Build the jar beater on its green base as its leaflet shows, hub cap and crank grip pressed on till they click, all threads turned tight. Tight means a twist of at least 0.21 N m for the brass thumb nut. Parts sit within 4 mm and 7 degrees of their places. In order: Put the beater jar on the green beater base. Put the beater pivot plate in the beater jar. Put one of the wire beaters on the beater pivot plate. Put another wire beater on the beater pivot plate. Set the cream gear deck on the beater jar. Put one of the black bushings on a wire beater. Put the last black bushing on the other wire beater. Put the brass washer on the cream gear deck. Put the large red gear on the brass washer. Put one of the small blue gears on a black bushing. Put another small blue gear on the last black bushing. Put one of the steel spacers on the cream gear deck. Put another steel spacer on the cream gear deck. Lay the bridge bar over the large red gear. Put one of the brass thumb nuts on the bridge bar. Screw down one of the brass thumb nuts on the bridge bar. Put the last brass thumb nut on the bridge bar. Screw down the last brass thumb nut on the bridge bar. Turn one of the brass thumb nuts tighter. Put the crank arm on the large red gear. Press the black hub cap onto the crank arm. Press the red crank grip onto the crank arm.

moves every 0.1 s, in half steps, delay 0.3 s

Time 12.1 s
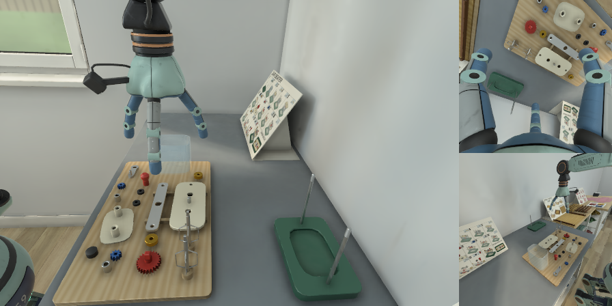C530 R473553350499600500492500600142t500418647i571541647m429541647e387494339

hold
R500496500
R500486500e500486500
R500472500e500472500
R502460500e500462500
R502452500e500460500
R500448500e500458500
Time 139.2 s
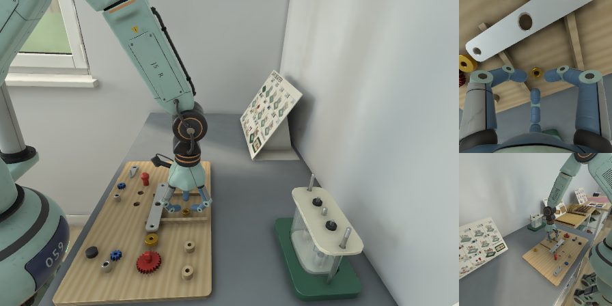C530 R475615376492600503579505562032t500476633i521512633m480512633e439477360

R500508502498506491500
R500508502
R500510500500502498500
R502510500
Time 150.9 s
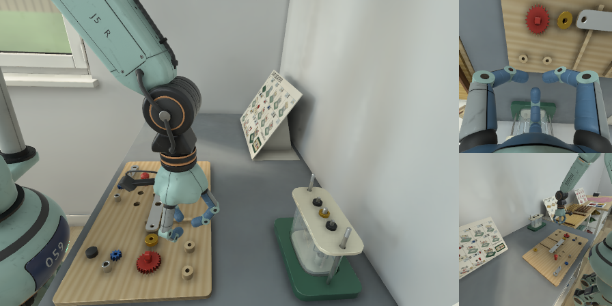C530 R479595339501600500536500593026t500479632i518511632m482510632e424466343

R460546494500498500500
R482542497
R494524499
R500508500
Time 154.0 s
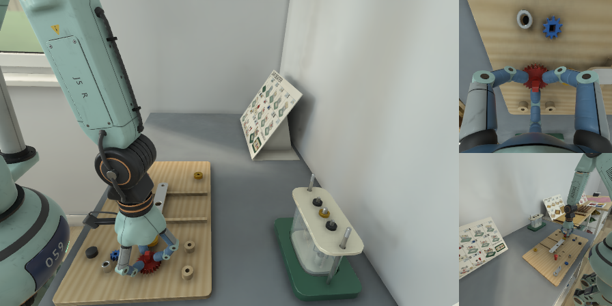C530 R461618337500600500544500590026t500479632i518511632m482510632e434472340

R500500500
Ri501500501
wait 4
Rt500510501i492495501m508495501
Rt500504498i495497497m505497497
Rt500509495i489493492m511493492
Rt500510493i487492490m514492490
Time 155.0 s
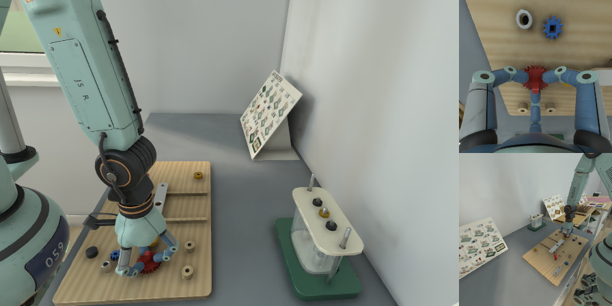C530 R461618337500600500544500590026t500479632i518511632m482510632e435472340

R500502500t500508497i491495495m509495495
hold
R500502500i491495495m509495495
Rt500506496i490495494m510494494
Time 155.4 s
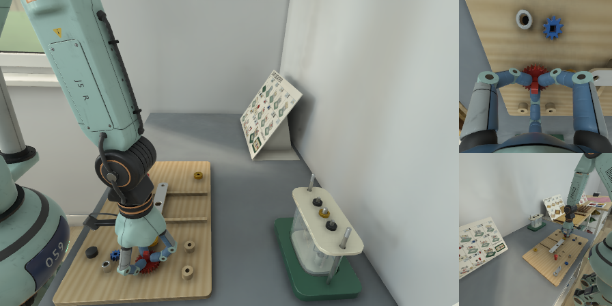C530 R461619337500600500544500590012t500486630i512506629m488506629e435472340

Rt500507496i489494493m510494493
Rt500508495i488493491m512493491
Rt500509494i487492490m513492490
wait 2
R514476503
R534452504
R560444507
R584446510
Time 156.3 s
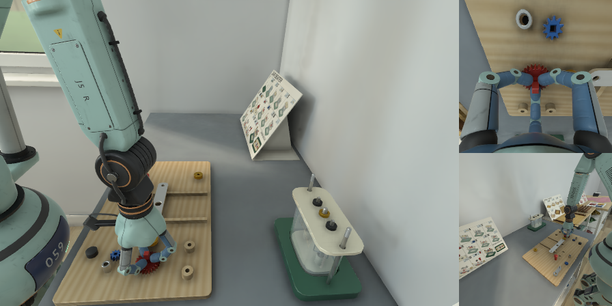C530 R461619337500600500544500590011t500487631i512507631m488507631e435473340

R595452512
R599456513
R601458513502498500500
R601460513
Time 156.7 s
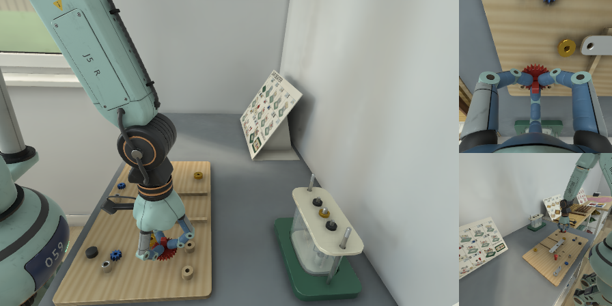C530 R473608338500600500544500590011t500487631i512507631m488507631e430469342

R601462513
R599464513
R599464513
R602462511
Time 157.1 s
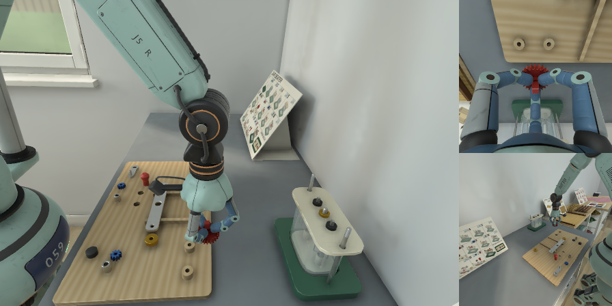C530 R495598341499600500543500590011t500487631i512507631m488507631e435473343

R602462511
R601462513
R601466513
R601466513
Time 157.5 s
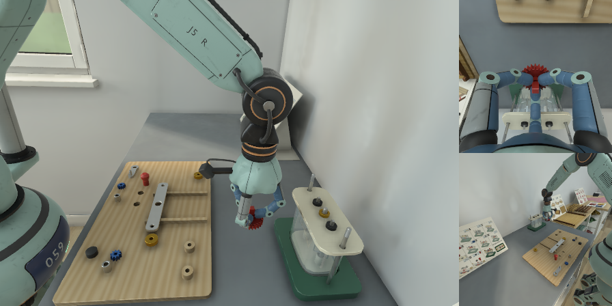C530 R518590343499600500543500590011t500487631i512507631m488507631e445480344

R595472512500498498500
R586480510
R560498507i486493490m513493490
R532514504
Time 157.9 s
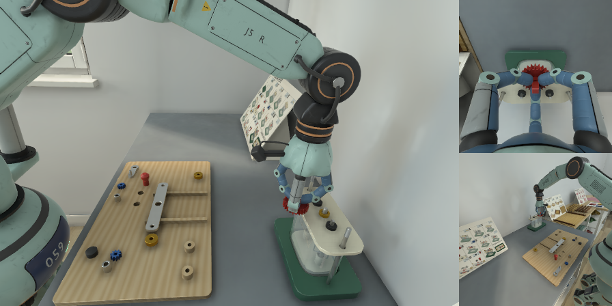C530 R540582346499600500543500590011t500487631i512507631m488507631e457495345

R514512503
hold
R502500500
hold
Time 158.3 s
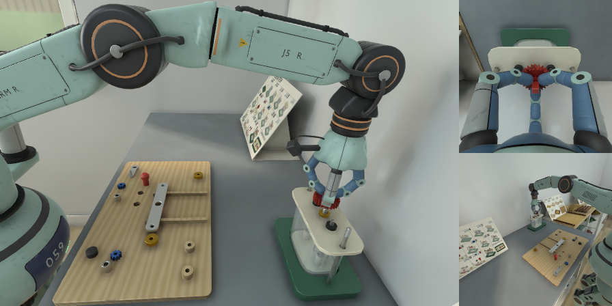C530 R553581347499600500543500590011t500487631i512507631m488507631e467513346

hold
hold
hold
R500502498
R500504498498502500500
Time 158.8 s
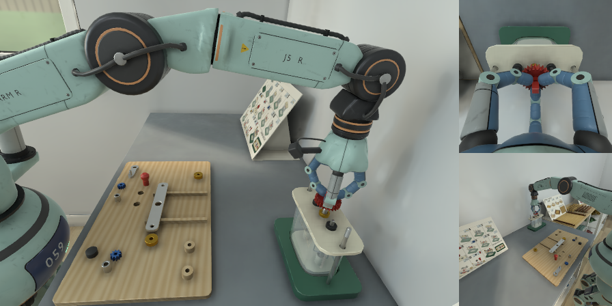C530 R554582347500600500543500590011t500487631i512507631m488507631e467514346

R500508498
R500508500500502500500
R500508498500504500500
R500508498
R500508498500502500500
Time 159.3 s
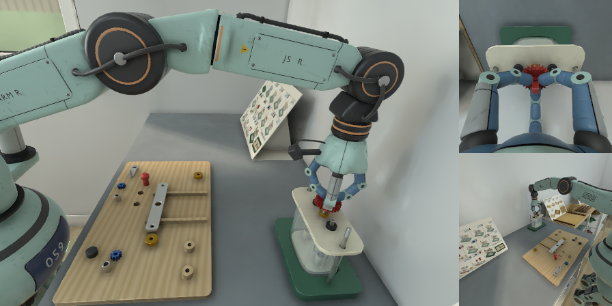C530 R554583347500600500544500590011t500487631i512507631m488507631e467514346

R500508500
R500508500
R500508500
R500508500
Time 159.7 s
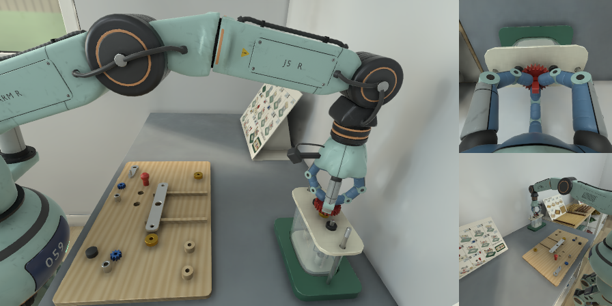C530 R554585347500600500546500589011t500487631i512507631m488507631e467515346

R500508500
R500508498
R500508498
R500506500
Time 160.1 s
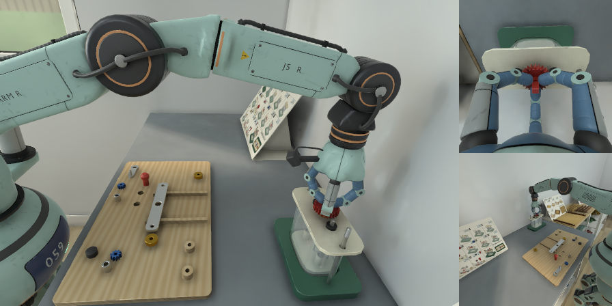C530 R554586347500600500546500589011t500487631i512507631m488507631e468515346

hold
hold
Rt500504497i492496495m507496495
Rt500500499i499500500m501500500
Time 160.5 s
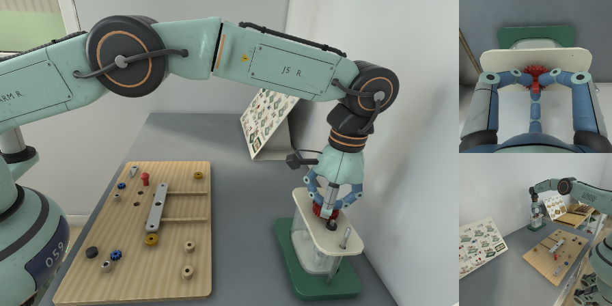C530 R554588347500600500546500589011t500487631i512507631m488507631e468515346

Rt500498500i502501500m498501500
Rt500496500i504502500m496502500
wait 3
R500498500
hold
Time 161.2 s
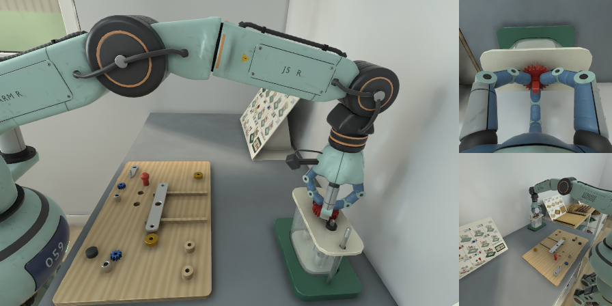C530 R554588347500600500546500589019t500483631i515509631m485509631e468515346

R502496500t500499501i501501501
Rt500498501m499501501
Ri501501501
Ri501501501
Rm499501501
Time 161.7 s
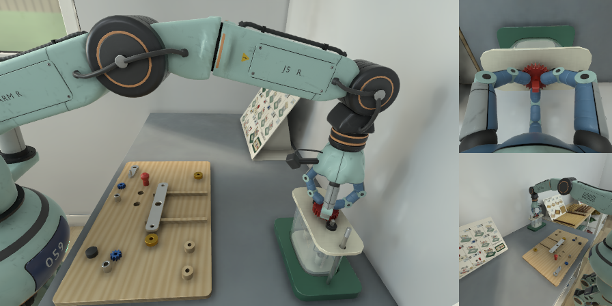C530 R554587347500600500546500589020t500482631i516509631m484509631e468515346

R500494500
R498470500
R496448501
R482450507500502500500
R462466515t500496500i504502500m496502500
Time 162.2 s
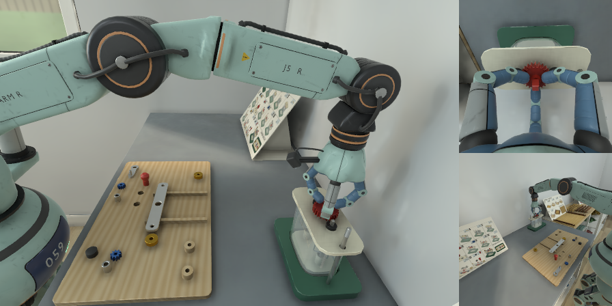C530 R554586347500600500546500589023t500481632i517510632m483510632e468515346

R436484526500504500500
R416502533500506500500
R405512537500506500500
R403518538500506502500
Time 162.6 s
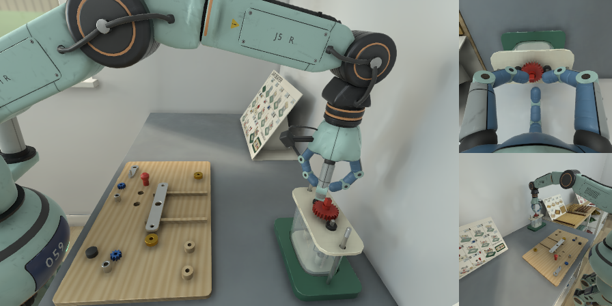C530 R549577349500600500547500588027t500479632i518511632m482511633e463506347

R403522538500508502500t500499501
R403524538502508502500
R403524538502506502500
R401524538500506502500
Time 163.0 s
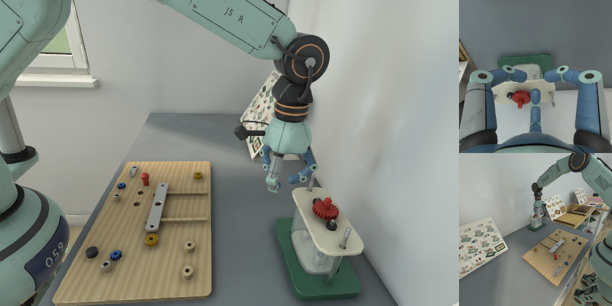C530 R528580358501600499551500586032t500476632i521512632m479512633e449485350

R403524538500506502500
R405524539502506502500
R403526538502506502500
R403526538500506502500
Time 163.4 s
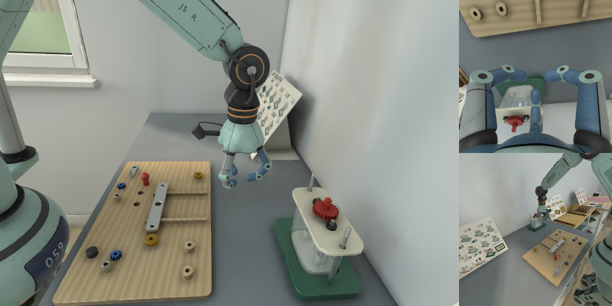C530 R506585366501600499555500583032t500476633i521512632m479512633e436474353

R405524539500506502500
R405524539502506500500
R403524538502506500500
R403524538502508502500
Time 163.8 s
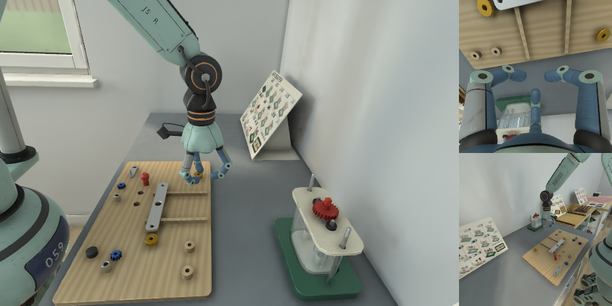C530 R485590375500600499559500581032t500476633i521512632m479512633e426468356

R403524538502508502500
R405524539502506502500
R405526539502506502500
R405526541502506500500
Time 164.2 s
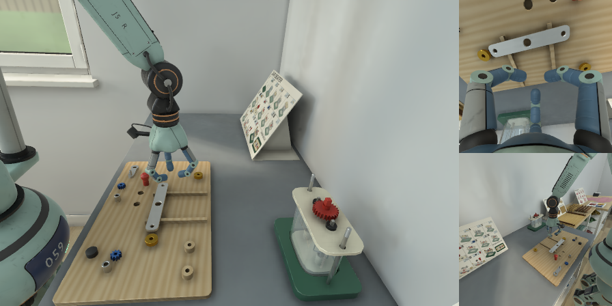C530 R464596384501600500564500577032t500476633i521512632m479512633e418464359

R403526540500506500500
R405528539502506502500
R412530536502506502500
R423530532502506502500
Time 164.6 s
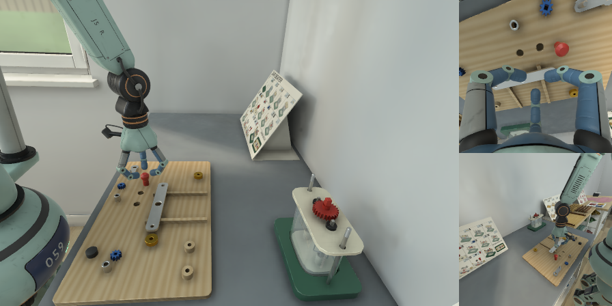C530 R443601393501600500567499574032t500476633i521512632m479512633e412462363

R446532524
R469534512502502502500
R489522506
R497508504
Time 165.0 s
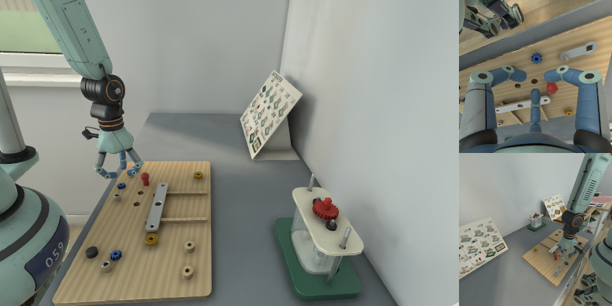C530 R425608400501600499570500571032t500476633i521512632m479512633e409463372

hold
hold
hold
hold
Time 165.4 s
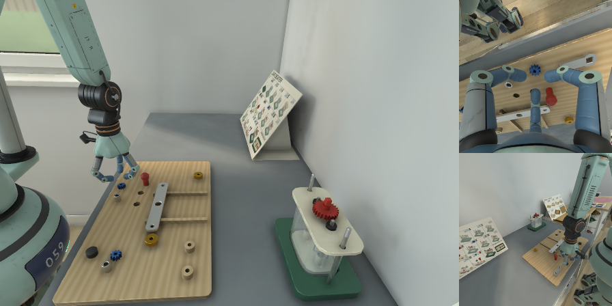C530 R422611401500600500571500571032t500476633i521512632m479512633e410466377

hold
R500504498500516500500
R500506498500530500500
R500508500500534500500
R500508500500534500500
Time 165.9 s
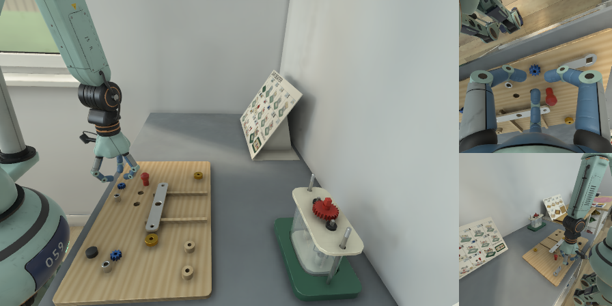C530 R422611402500600500571500571032t500476633i521512632m479512633e410466377

R500508500500536500500
R500508500500534500500
R500508500500534500500
R500508500500536500500
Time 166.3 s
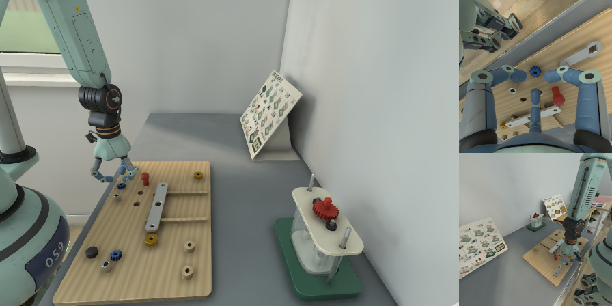C530 R422613401500600500586500551032t500476633i521512632m479512633e411467378

R500508500500536500500
R500508500500534500500
R500508500500534500500
R500508500502532500500
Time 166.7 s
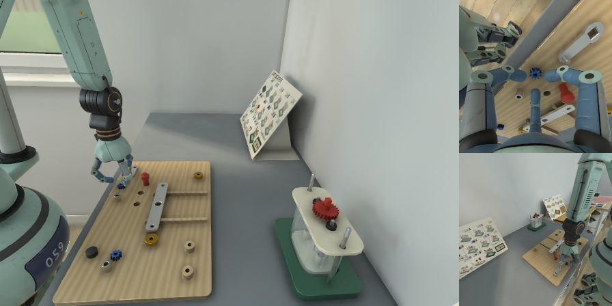C530 R422615401500600500597500526032t500476633i521512632m479512633e413468380

R502514500502524500500
R500520500500514500500
R500514500
R500504500
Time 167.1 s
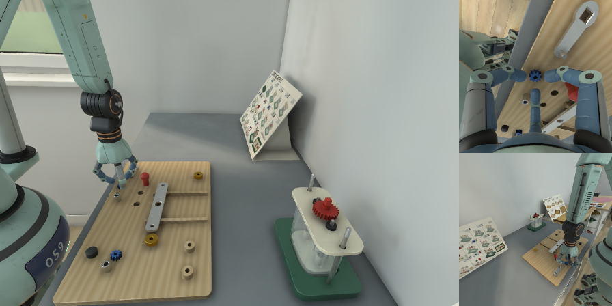C530 R422617401500600500600500500032t500476633i521512632m479512633e414469382

hold
hold
hold
Rt500506500i491495500m509495500
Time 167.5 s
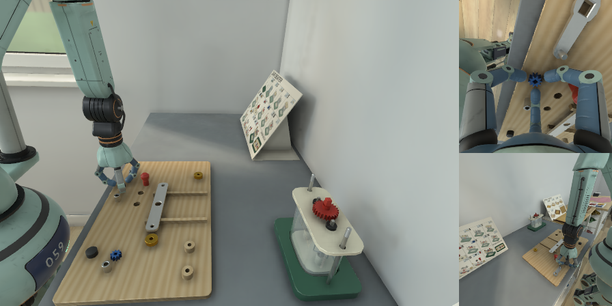C530 R422619401500600500600500494032t500476633i521512632m479512633e416471384

hold
Ri496497500m504497500
Rt500504500i497498500m503498500
Rt500500498i498499498m503498498
Rt500503496i493496495m507496495
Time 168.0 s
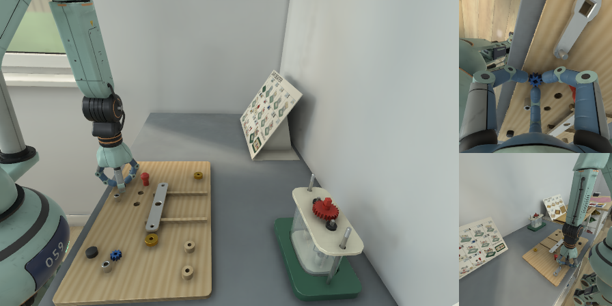C530 R422619401500600500600500494022t500480633i516509633m484509633e416471384

Rt500504496i492495494m508495494
Rt500503498i494497496m506497496
Ri493496496
Rt500504498m507496495
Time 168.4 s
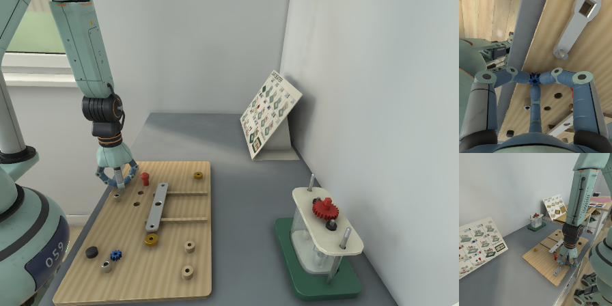C530 R422619401500600500600500494018t500481632i514508632m487508632e416471384

Ri492496495m508496495
Ri493496495m507496495
hold
R504484499500496500500
R511454494500486500500
R527436485500476500500
R552432473500466500500i492496495
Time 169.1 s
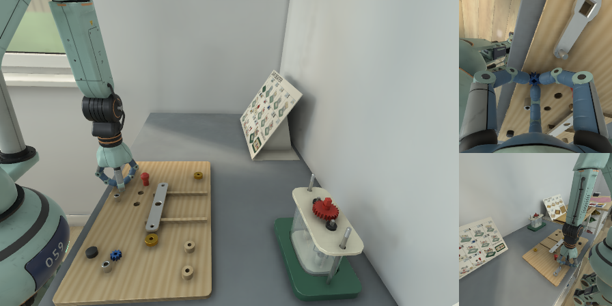C530 R422619401500600500600500495017t500481632i514508632m487508632e416471384

R574442467498460500500t500505497i491495494m509495494
R587452462498458500500t500506497i490494493
R591460459498458500500m510495493
R594468457498460500500
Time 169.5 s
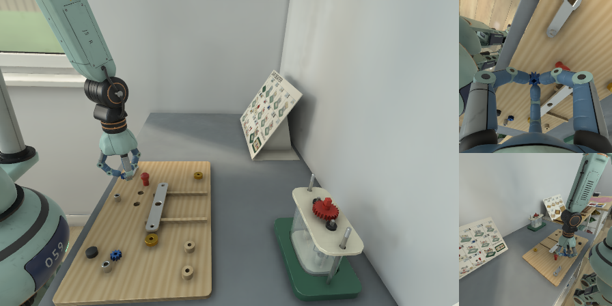C530 R431606397500600501599500515017t500481632i513508632m487507632e410464371

R596472455498460498500
R596474455496458497500
R596476455496458497500
R596476455498458498500
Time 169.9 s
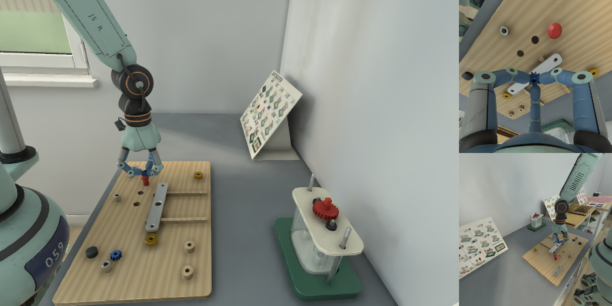C530 R450597388499600501590500544017t500481632i514507632m487507632e411461361

R594476455498458498500
R596476455496458497500
R596476455496460499500
R596476455498460500500
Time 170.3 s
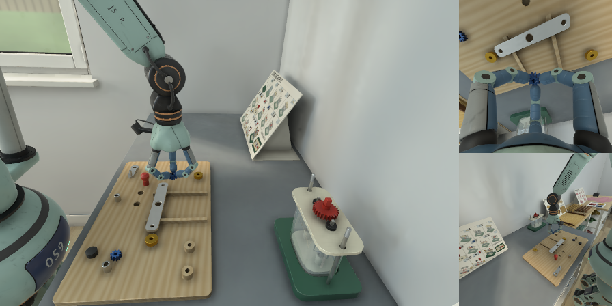C530 R471591378500600501571499570017t500481632i514507632m487507632e417463356

R594476455498460498500
R594476455498458498500
R594476457498458498500
R594476457498460498500
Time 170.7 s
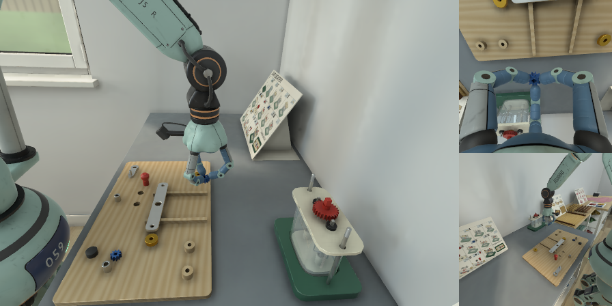C530 R492586368499600501546500589017t500481632i514507632m487507632e426467354

R594476457498460500500
R594476457498460500500
R594476457498460498500
R594476457500460498500
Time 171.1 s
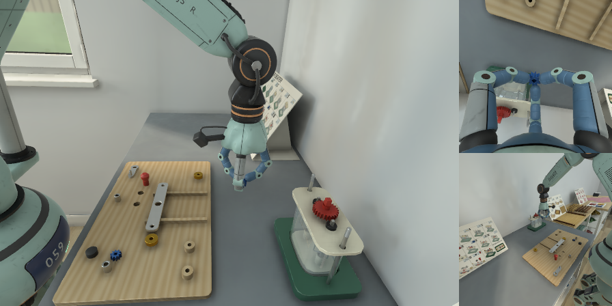C530 R513580358500600500516500599017t500481632i514507632m487507632e436473350

R594480457500458498500
R594484457498460498500
R591494459498462498500
R582508463498466498500
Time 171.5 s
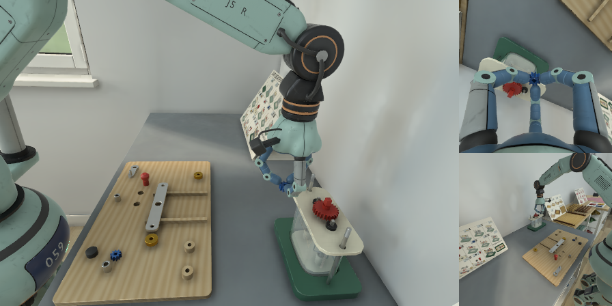C530 R534575348499600501485499599017t500481632i514507632m487507632e449485347

R560522473500472498500
R531536486500482500500
R513532496498490498500
R504516501t500505498i491495494m508495495
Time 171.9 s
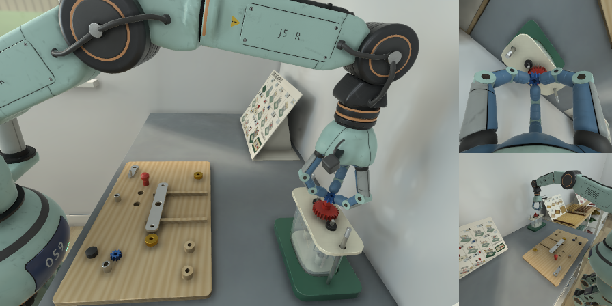C530 R552575339500600500458500591017t500481632i514507632m487507632e464506342

Rt500504498i493496495m507496495
hold
hold
hold
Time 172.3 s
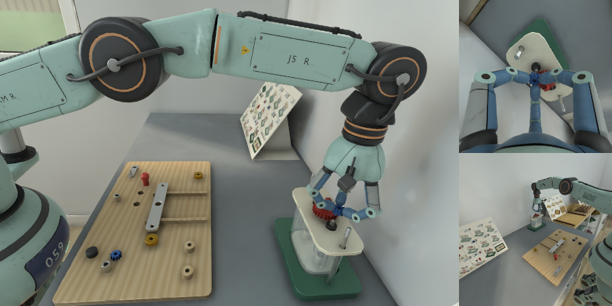C530 R555580338500600500452500588017t500481632i514507632m487507632e468516341

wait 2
R500502500
R500506500500502502500
R500510502
R500512502502502500500
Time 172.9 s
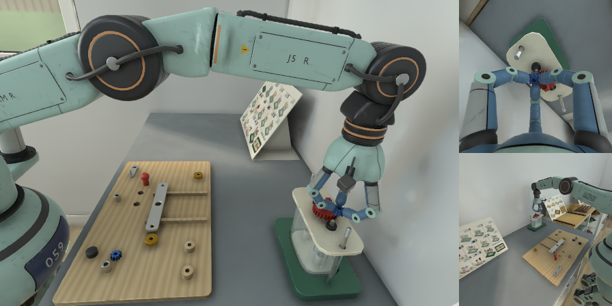C530 R555580338500600500452500588017t500481632i514507632m487507632e468515341

R498510502
R498510502
R500508502
R500510502500502500500
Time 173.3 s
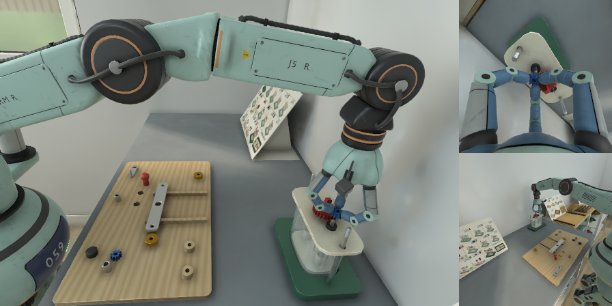C530 R555582338500600500454499589017t500481632i514507632m487507632e468516341

R500510502
R500508500
R500508500
R500508500
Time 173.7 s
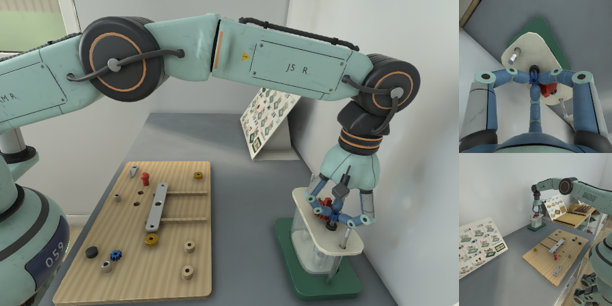C530 R554584339500600501454499589017t500481632i514507632m487507632e468515342

R500508500
R500508500
R500508500
R500508500
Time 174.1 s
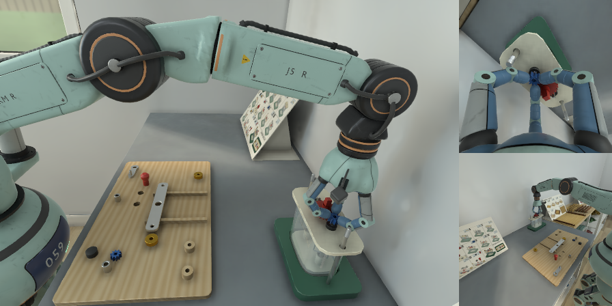C530 R554586339500600501454499589017t500481632i514507632m487507632e468516342

hold
hold
Rt500505497i492495494
Rt500504498i493496496m506497496
